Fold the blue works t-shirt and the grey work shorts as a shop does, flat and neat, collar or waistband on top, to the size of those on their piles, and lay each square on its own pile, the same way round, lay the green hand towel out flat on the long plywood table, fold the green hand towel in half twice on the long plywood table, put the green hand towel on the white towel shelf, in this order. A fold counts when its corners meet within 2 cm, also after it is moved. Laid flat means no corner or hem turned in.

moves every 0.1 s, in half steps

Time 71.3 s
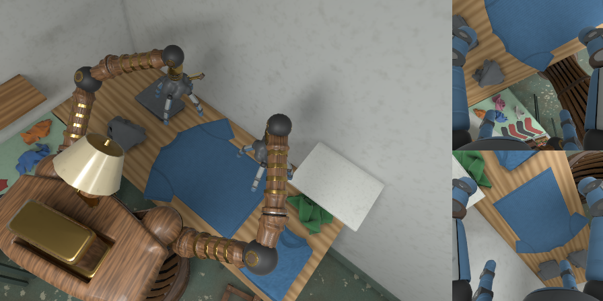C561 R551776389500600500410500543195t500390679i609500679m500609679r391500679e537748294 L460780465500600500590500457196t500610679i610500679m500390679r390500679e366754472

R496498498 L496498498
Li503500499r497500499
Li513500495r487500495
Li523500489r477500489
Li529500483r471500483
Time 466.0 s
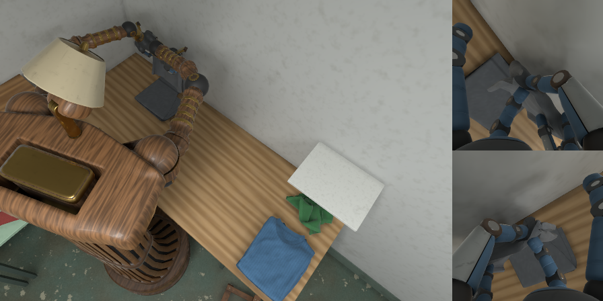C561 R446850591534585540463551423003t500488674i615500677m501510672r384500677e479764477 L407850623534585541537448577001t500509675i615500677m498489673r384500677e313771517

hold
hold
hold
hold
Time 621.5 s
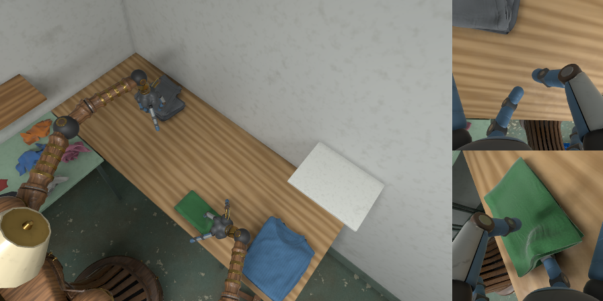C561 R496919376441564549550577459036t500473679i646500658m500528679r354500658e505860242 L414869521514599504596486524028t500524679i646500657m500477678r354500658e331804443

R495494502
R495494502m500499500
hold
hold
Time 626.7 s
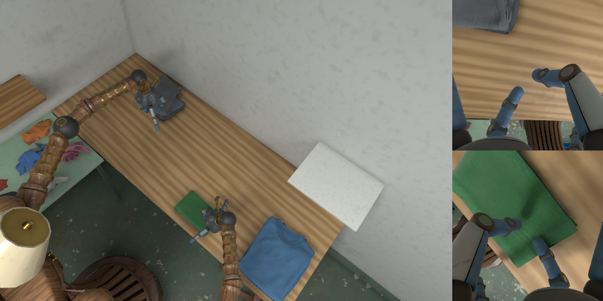C561 R497921375469591526570541442034t500473679i646500658m500526679r354500658e514836253 L414869521514599504596486524028t500524679i646500657m500477678r354500658e331804443

R498492499t500495500m500507500
R498486499t500489500m500515500
R501476498t500485500m500522499
R500468500t500483500m500526499
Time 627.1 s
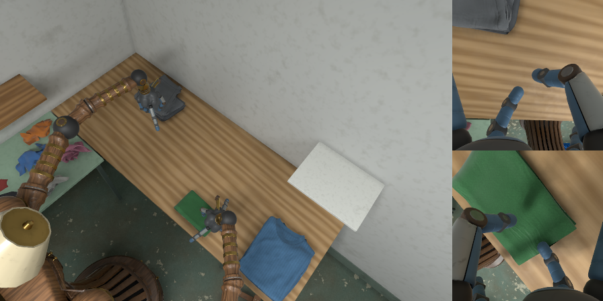C561 R497917375469591526570541442064t500460679i646500658m500543678r354500658e514834253 L414869521514599504596486524028t500524679i646500657m500477678r354500658e331804443

R499466502499500497500t500483500m500519500
R501466507495498496500t500483500m500513501
R502470521491498492500t500489500
R503478534486500487500
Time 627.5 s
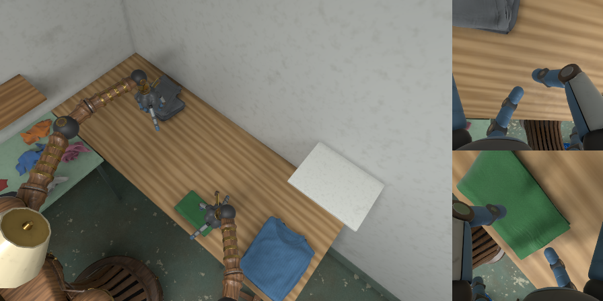C561 R498911378473594521573534440099t500441679i646500658m500559679r354500658e515828258 L414869521514599504596486524028t500524679i646500657m500477678r354500658e331804443

R501482548487500485500
R501482557487500485500
R500486559485500485500
R499490556485498485500
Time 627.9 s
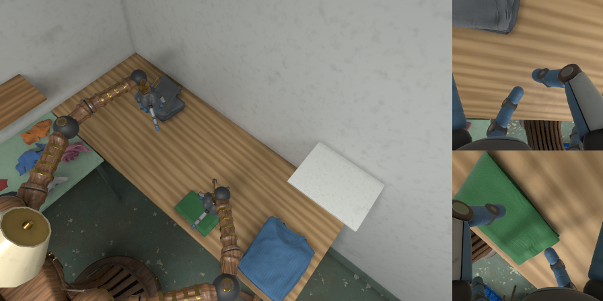C561 R499908390484598510576519437100t500440679i646500658m500560679r354500658e514819277 L414869521514599504596486524028t500524679i646500657m500477678r354500658e331804443

R496496553486498487500
R496502549488500488500
R494510543489500491500
R492514542491500492500
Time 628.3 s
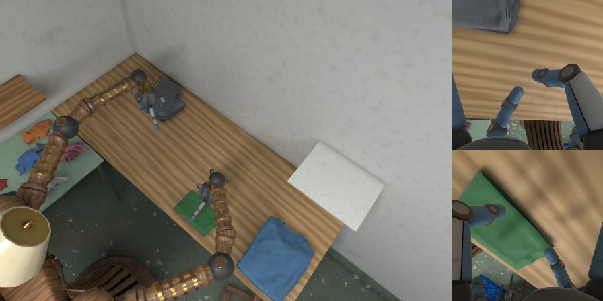C561 R498909401491600500577507437100t500440679i646500658m500560679r354500658e509816296 L414869521514599504596486524028t500524679i646500657m500477678r354500658e330804443

R493516536492500492500
R495514526492500492500
R495510515
R496506509499500497500
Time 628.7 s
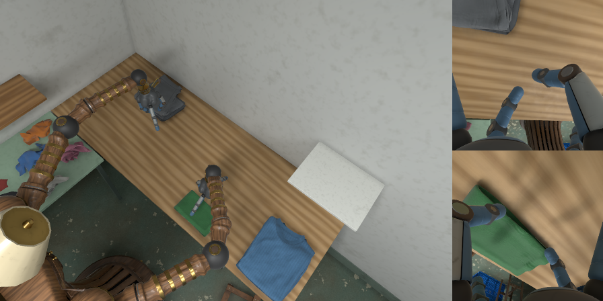C561 R497913407495600495577501436100t500440679i646500658m500560679r354500658e504817307 L414869521514599504596486524028t500524679i646500657m500477678r354500658e330804443

hold
hold
hold
hold
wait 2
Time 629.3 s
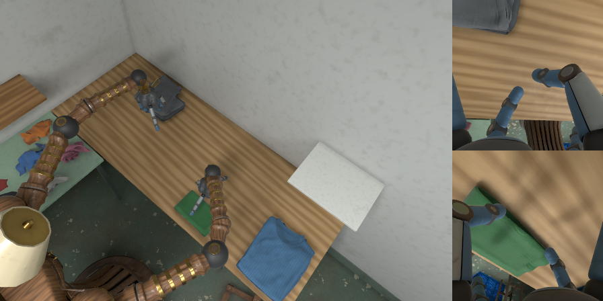C561 R497913407495600495577501436100t500440679i646500658m500560679r354500658e503817308 L414869521514599504596486524028t500524679i646500657m500477678r354500658e330804443

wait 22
R501502498
R501504498
R500508496
R500514496500502500500
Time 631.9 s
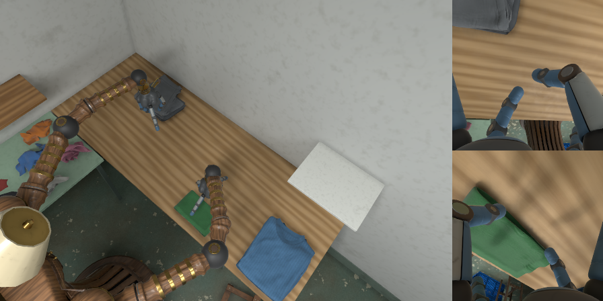C561 R497914407495600495577501436100t500440679i646500658m500560679r354500658e503818308 L414869521514599504596486524028t500524679i646500657m500477678r354500658e330804443

R500520496500504500500
R499524497500504500500
R497524497500504500500
R498524495501504498500
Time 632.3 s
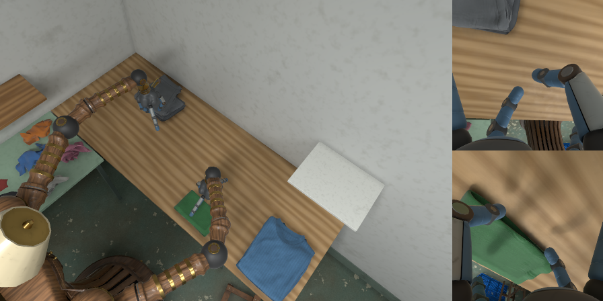C561 R497919407495600495575500434100t500440679i646500658m500560679r354500658e502821309 L414869521514599504596486524028t500524679i646500657m500477678r354500658e330804443

R498526495
R496528494
R493522490500500500500
R492514488
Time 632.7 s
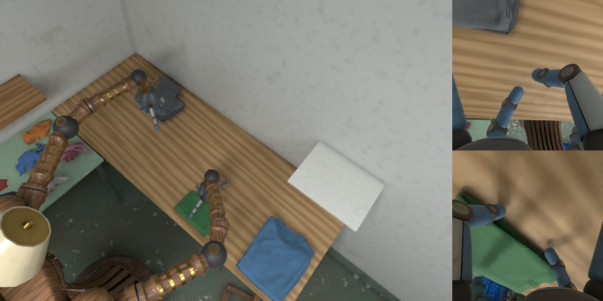C561 R496925406496600495574500433100t500440679i646500658m500560679r354500658e502824309 L414869521514599504596486524028t500524679i646500657m500477678r354500658e330804443

R488506484
R482502477
R483498475
R482498477
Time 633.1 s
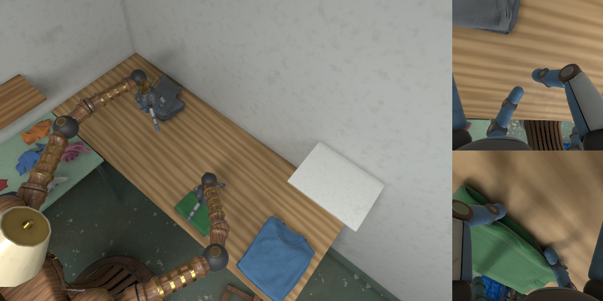C561 R493926402496600495574500433100t500440679i646500658m500560679r354500658e504823305 L414869521514599504596486524028t500524679i646500657m500477678r354500658e330804443

R485498480
R489498484
R493498490
R494500493
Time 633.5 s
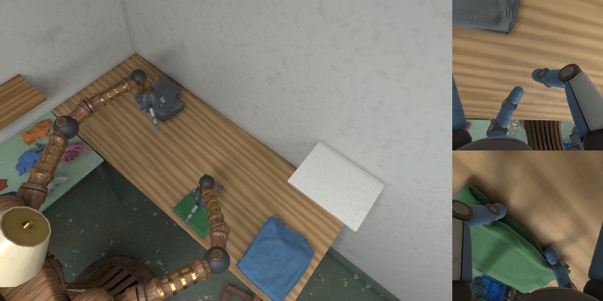C561 R490926399496600495574500433100t500440679i646500658m500560679r354500658e505823303 L414869521514599504596486524028t500524679i646500657m500477678r354500658e330804443

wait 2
Rm500500501
R499498497
hold
R498498495
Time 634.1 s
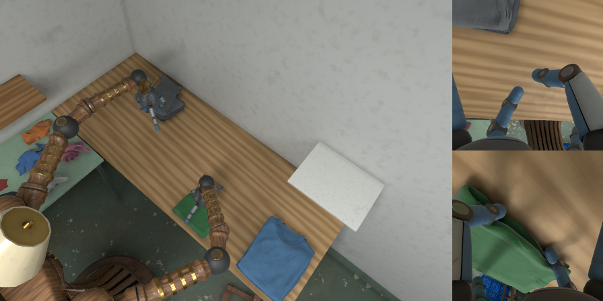C561 R490926399496600495574500433100t500440679i646500658m500560679r354500658e505823303 L414869521514599504596486524028t500524679i646500657m500477678r354500658e330804443

R496498494m499500500
R493498490e499516497
R490498487e501514494
R487500481e502504495
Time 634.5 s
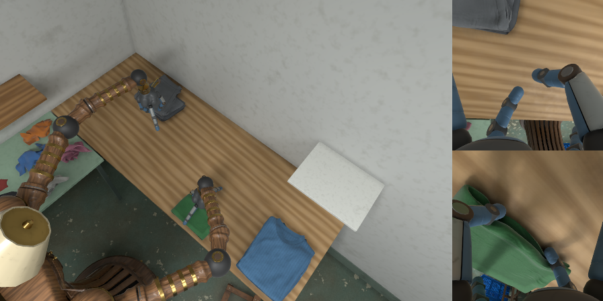C561 R488926397496600495574500433100t500440679i646500658m500560679r354500658e506824301 L414869521514599504596486524028t500524679i646500657m500477678r354500658e330804443

R485500478m499500499
R483498479
R483498479
R484498478m500501500
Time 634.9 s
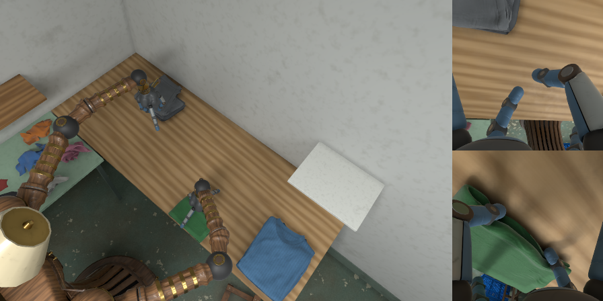C561 R485926392496600495574500433100t500440679i646500658m500559678r354500658e507823298 L414869521514599504596486524028t500524679i646500657m500477678r354500658e331804443

R484500478
R485500480
R488498484
R491498490
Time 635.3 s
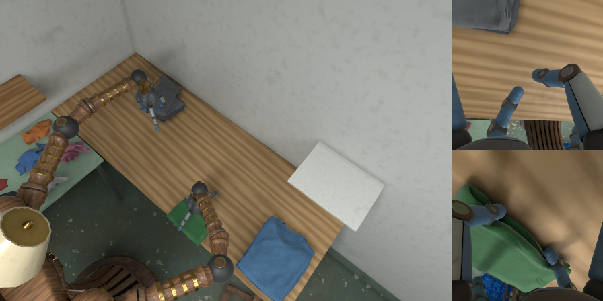C561 R482926389496600495574500433100t500440679i646500658m500560679r354500658e508822296 L414869521514599504596486524028t500524679i646500657m500477678r354500658e331804443

R496500494
hold
hold
hold
Rm500501501e497520501
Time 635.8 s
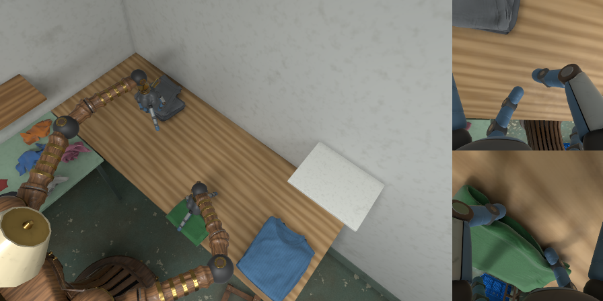C561 R482926389496600495574500433100t500440679i646500658m500560679r354500658e509822295 L414869521514599504596486524028t500524679i646500657m500477678r354500658e331804443

Re497544492
Re495562487
Re492564488
Rm500499500e490560493
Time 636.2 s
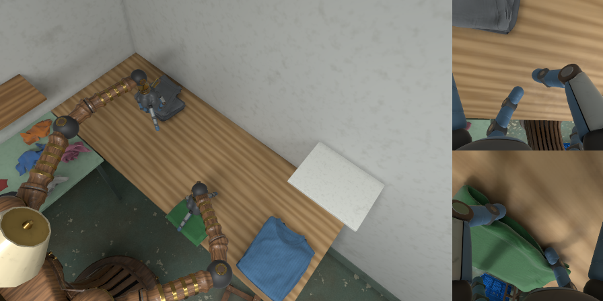C561 R482926388495600495574500433101t500440679i646500658m500561679r354500658e508833292 L414869521514599504596486524028t500524679i646500657m500477678r354500658e331804443

Re487562494
Re485562495
Re482562496
Rm500500499e478562499
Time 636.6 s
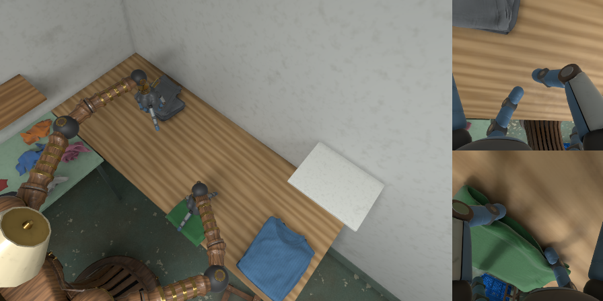C561 R482926388495600495574500433100t500440679i646500658m500560679r354500658e505846289 L414869521514599504596486524028t500524679i646500657m500477678r354500658e331804443

Re477558503
Re475556502
Re474554504
Re472554505
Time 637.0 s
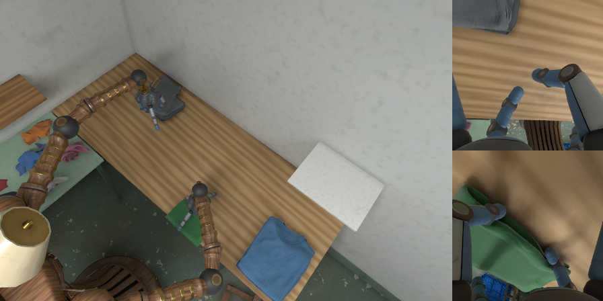C561 R482926388495600495574500433100t500440679i646500658m500560678r354500658e501859288 L414869521514599504596486524028t500524679i646500657m500477678r354500658e331804443

Re471552507
Re470548509
Re467546510
Re467544512
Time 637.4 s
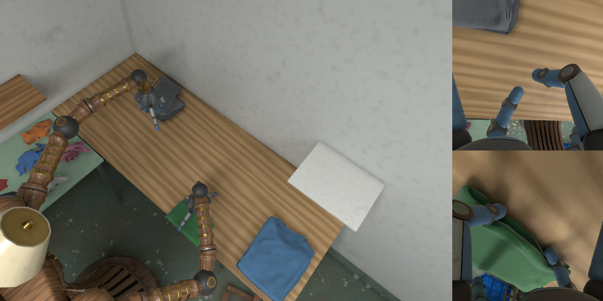C561 R482926389495600495574500433100t500440679i646500658m500560678r354500658e494870288 L414869521514599504596486524028t500524679i646500657m500477678r354500658e331804443

Re466544513
Rt500503500m500498500e466538513
R502496501t500508500m500492500e476524516
R507492505t500512500m500489500e486508518
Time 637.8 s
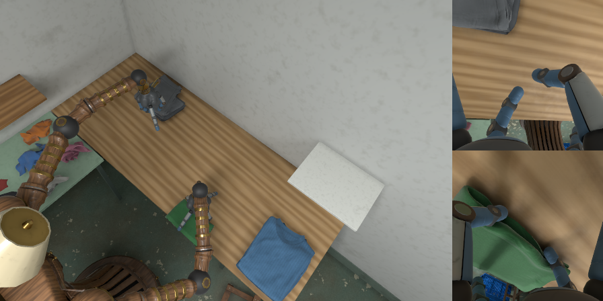C561 R482926389495600495574500433090t500446679i646500658m500555678r354500658e487879290 L414869521514599504596486524028t500524679i646500657m500477678r354500658e331804443

R509486508t500512500m500489500
R508476506503502499500t500512500m500489500
R506458501506504501500t500512500m500489500
R505440493509506500500t500512500m500489500
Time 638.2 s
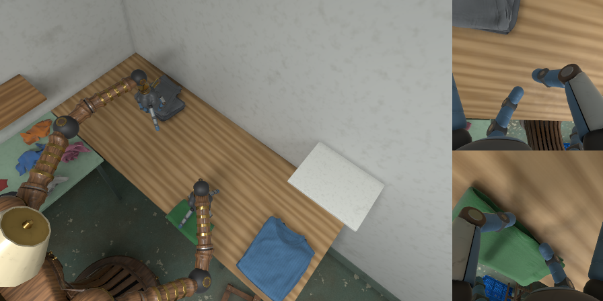C561 R484919390495600498573502432060t500462679i646500658m500542679r354500658e488877291 L414869521514599504596486524028t500524679i646500657m500477678r354500658e331804443

R503436488511506500500t500505500m500489500
R502444486510506502500t500504500m500496500e506500487
R503460484512510503500m500495500
R501474483513514506500t500506498i499500500m500493497r501500500
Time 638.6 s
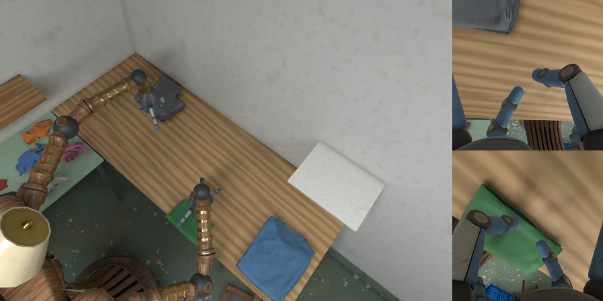C561 R484908388494600508568510427047t500468679i646500658m500534679r354500658e489877287 L414869521514599504596486524028t500524679i646500657m500477678r354500658e331804443

R500482476514518508500t500516492i496500504m500477489r504500504
R496486470516520509500t500501500i501500499m500499500r499500499
R491488466516522509500t500504499i497500502m500493498r503500502
R488488462516522509500t500491504i502500498m500511506r498500498
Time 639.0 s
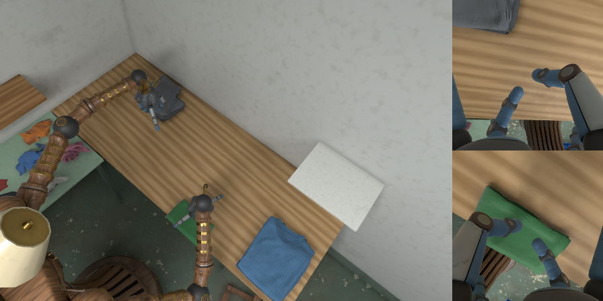C561 R483905382490597521554523419029t500475676i643500660m500523675r357500660e486885277 L414869521514599504596486524028t500524679i646500657m500477678r354500658e331804443

R487490459516520509500
R486492457516520509500
R484494456516520509500t500498501
R483494455516520509500e445552461
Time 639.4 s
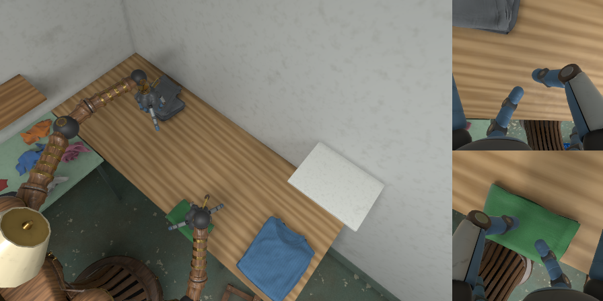C561 R480903373488593535539537416044t500468679i645500658m500532679r355500658e477896265 L414869521514599504596486524028t500524679i646500657m500477678r354500658e331804443

R483494455514520508500
R484496458514520508500
R484500462516520509500
R483502464516520507500
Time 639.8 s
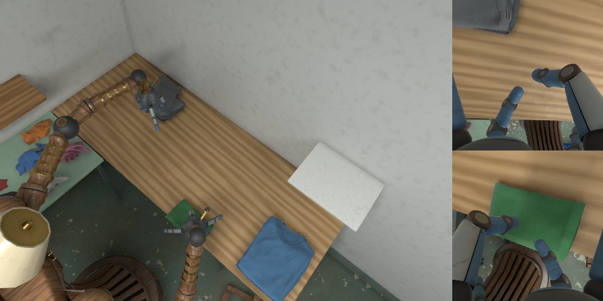C561 R477903365489587548522550416044t500468679i646500658m500532679r355500658e462908256 L414869521514599504596486524028t500524679i646500657m500477678r354500658e331804443

R483502464516520503500
R480504465517518501500
R481508468515516500500
R484510471513514499500
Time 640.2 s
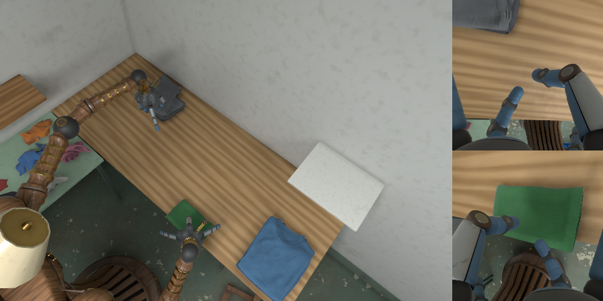C561 R473903358495579561511561421044t500468679i646500658m500532679r355500658e437919254 L414869521514599504596486524028t500524679i646500657m500477678r354500658e331804443

R485508474511512500500
R485508478511512500500
R487510479509512500500
R487510479509512500500e390498552
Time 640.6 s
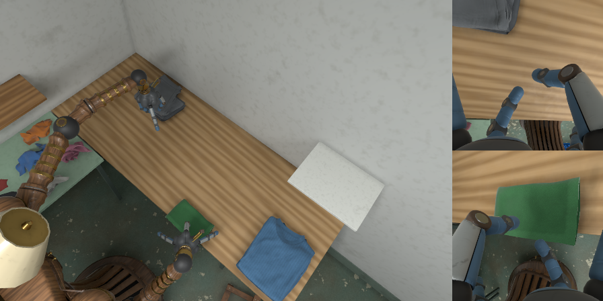C561 R471905354501573568503568427044t500468679i646500658m500532679r355500658e407923264 L414869521514599504596486524028t500524679i646500657m500477678r354500658e331804443

R487512479511512500500e390490546
R486518477512512499500e385482543
R485522474513516499500e381474542
R484524476515518500500e381466542
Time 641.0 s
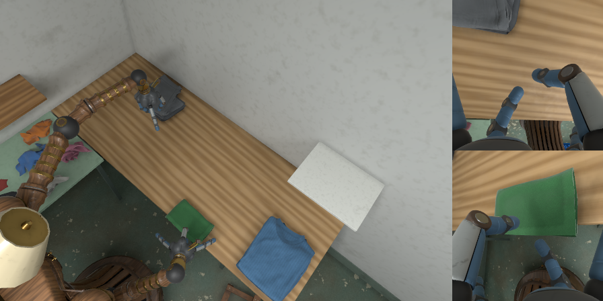C561 R468909349509565575495576435044t500468679i646500658m500532679r355500658e380919274 L414869521514599504596486524028t500524679i646500657m500477678r354500658e331804443

R488526477515518500500e386458540
R492528483516518498500
R493530490518518499500
R493540495516516498500e423456525
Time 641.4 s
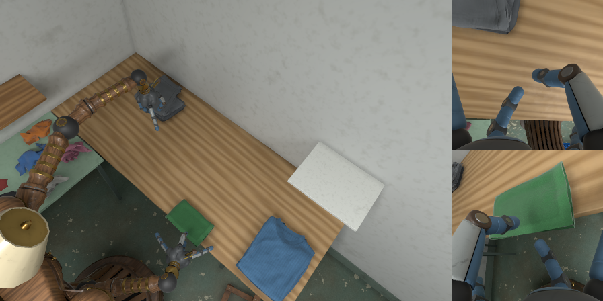C561 R466915347520554582488584447044t500468679i646500658m500532679r355500658e356909282 L414869521514599504596486524028t500524679i646500657m500477678r354500658e332804443

R495548498512514497500e434452536
R496548498510512498500e449452547
R496542498508508497500e466464538
R498530499505506498500
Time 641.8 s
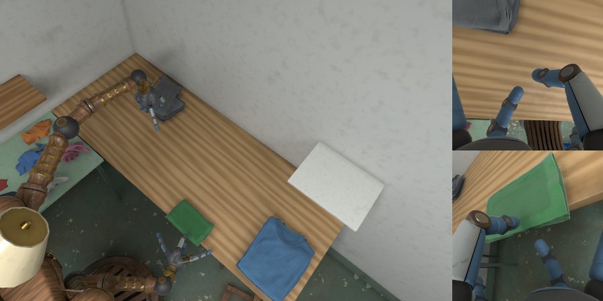C561 R466925347527548584486588454044t500468679i646500658m500532679r355500658e344900290 L414869521514599504596486524028t500524679i646500657m500477678r354500658e332804443

R498518499503504499500
R498508499
hold
hold
hold
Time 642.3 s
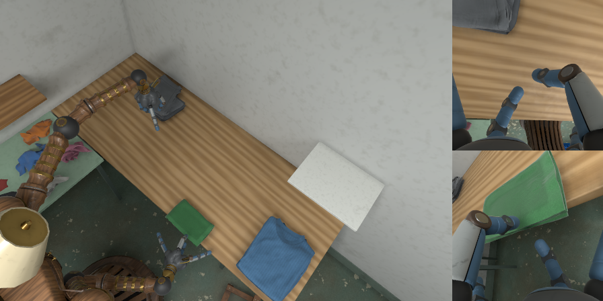C561 R466926347528547584486588455044t500468679i646500658m500532679r355500658e342898290 L414869521514599504596486524028t500524679i646500657m500477678r354500658e332804443

R501498498
R502498501
R502500505
R502502510
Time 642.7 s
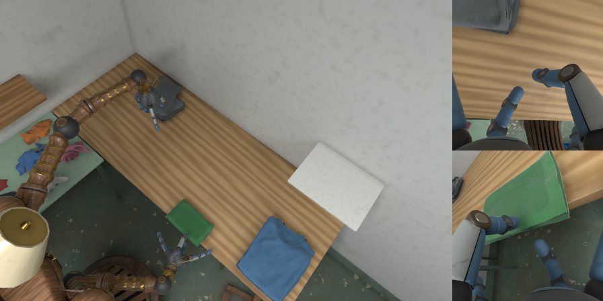C561 R466927348528547584486588455044t500468679i646500658m500532679r355500658e343899290 L414869521514599504596486524028t500524679i646500657m500477678r354500658e332804443

R503504512
R505504513e507500510
R506502516
R505500518
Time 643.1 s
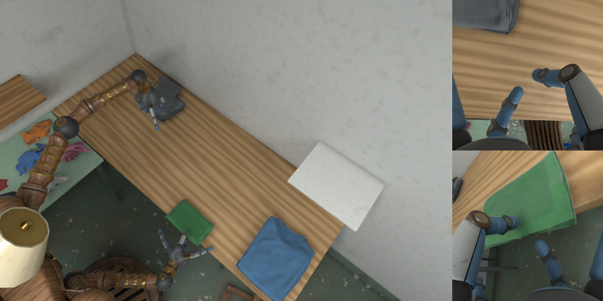C561 R467927352528547584486588455044t500468679i646500658m500532679r355500658e344899291 L414869521514599504596486524028t500524679i646500657m500477678r354500658e332804443

R506500516
R506500516
R506498516
R506498516e507502510
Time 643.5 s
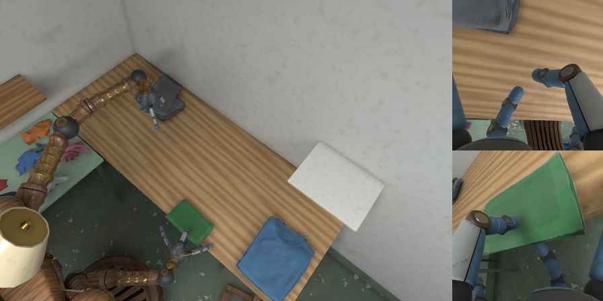C561 R468927357528547584486588455044t500468679i646500658m500532679r355500658e345900291 L414869521514599504596486524028t500524679i646500657m500477678r354500658e332804443

R505498513e507500510
R505500509e507502505
R504500506
hold
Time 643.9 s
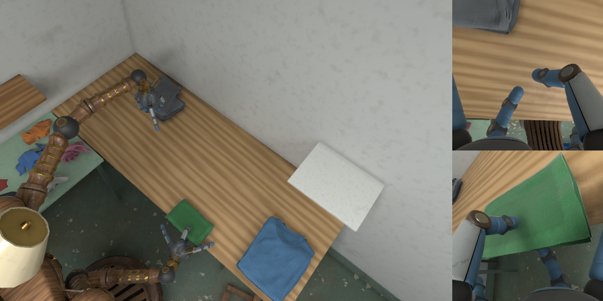C561 R469928359528548583486588455044t500468679i646500658m500532679r355500658e346900292 L414869521514599504596486524028t500524679i646500657m500477678r354500658e332804443

hold
hold
Rt500503500m500498500
R500500500t500505500m500496500
R501502498t500505500
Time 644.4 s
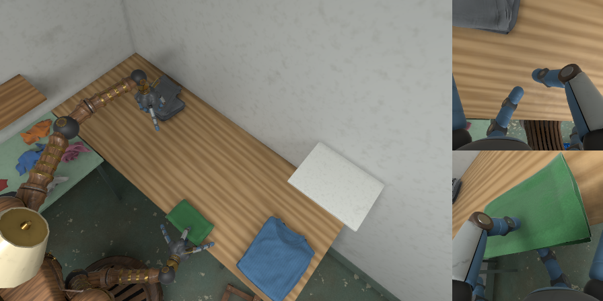C561 R469928358528548583485588454039t500472679i646500658m500531679r355500658e346900292 L414869521514599504596486524028t500524679i646500657m500477678r354500658e332804443

Rt500505500m500495500
R499500497t500505500m500495500
R499500497t500505500m501495500
Rt500505500m501494500
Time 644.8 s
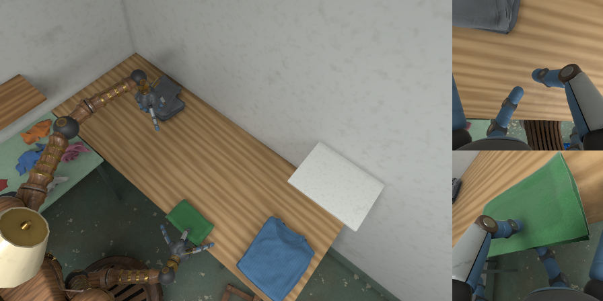C561 R469928358528548583485588455030t500478679i646500658m499528680r355500658e346900292 L414869521514599504596486524028t500524679i646500657m500477678r354500658e332804443

R499500497t500505500m501494500
Rt500505500m501493499
R501500498t500506500m500492499
R501502498t500506499m500491498
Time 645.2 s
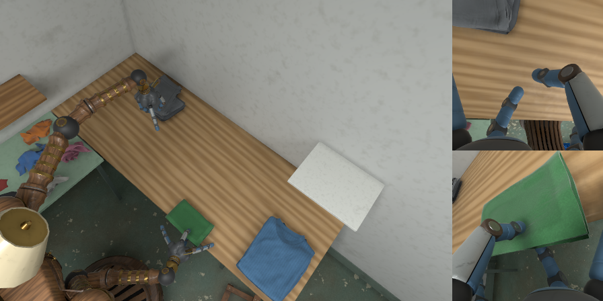C561 R469928357528548583485588455023t500483680i646500658m499525681r355500658e346900292 L414869521514599504596486524028t500524679i646500657m500477678r354500658e332804443

R499502497t500507499m501491498
Rm501490498
R501502498t500502499m501490498
R501502498t500502498m501490498
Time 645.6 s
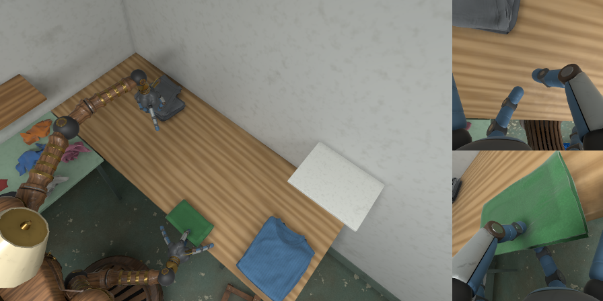C561 R469929357528548583485588455018t500483681i646500658m499521682r355500658e345900291 L414869521514599504596486524028t500524679i646500657m500477678r354500658e332804443

Rm501489497
Rm501488497
Rm501487496
Rm502487496
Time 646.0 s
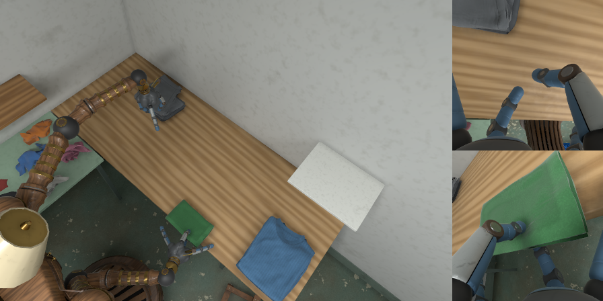C561 R469929356528548583485588454016t500483681i646500658m498518683r355500658e345900291 L414869521514599504596486524028t500524679i646500657m500477678r354500658e332804443

Rm502485498
Rm502485498
Rt500505498m503485496
Rt500510495i498500502m503481489r502500502
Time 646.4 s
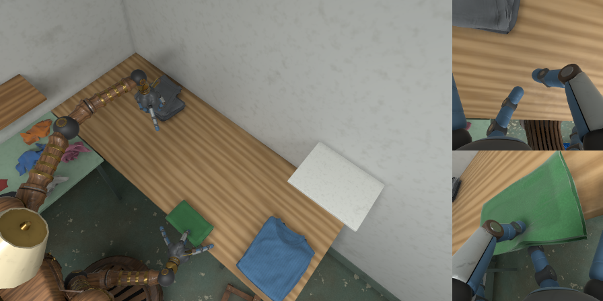C561 R468929356528548583485588454011t500482681i646500658m497512685r354500658e345900291 L414869521514599504596486524028t500524679i646500657m500477678r354500658e332804443

Rt500516492i493500506m503474485r507500506
Rt500519489i492500506m503468480r508500506
Ri492500506r508500506
Ri492500506r508500506
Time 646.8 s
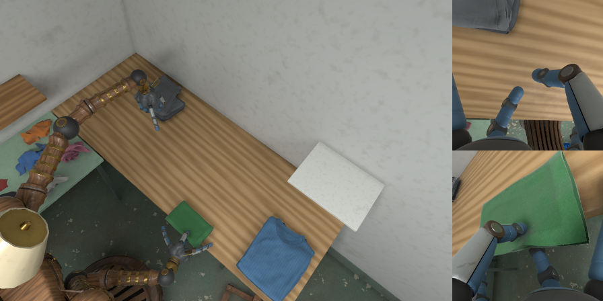C561 R468929356528548583485588454007t500486679i637500665m497512684r363500665e345900291 L414869521514599504596486524028t500524679i646500657m500477678r354500658e332804443

Ri492500505r508500505
Ri492500505r508500505
Ri492500505r508500505
R504496506i492500505r508500505 L500498491
